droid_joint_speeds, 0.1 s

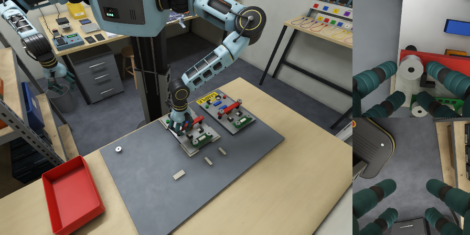R joints 64 72 -89 131 70 -82 113, 324 -257 192, -7 -6 -100, 61 -79 0, 31, tips 19 -23 131, 19 24 131, -19 24 131, -19 -23 131. L joints 64 73 -108 118 -126 60 -154, 336 314 88, 4 8 -100, -85 53 0, 29, tips 19 23 131, 19 -23 132, -19 -14 129, -19 14 129. Torso joints 868. Base. Camera 810 428 716, -64 -19 -75, -27 96 -1

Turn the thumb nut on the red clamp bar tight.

[0.00, 0.00, 0.00, 0.00, 0.00, 0.00, 0.00, 0.72, 0.000, 0.000, 0.000, 0.000, 0.000, 0.000, 0.000, 0.000, 0.000, 0.000, 0.000, 0.000, 0.00, 0.00, 0.00, 0.00, 0.00, 0.00, 0.00, 0.73, 0.000, 0.000, 0.000, 0.000, 0.005, -0.010, 0.000, -0.016, 0.008, 0.000, 0.021, 0.008, 0.000, 0.000, 0.000, 0.00]
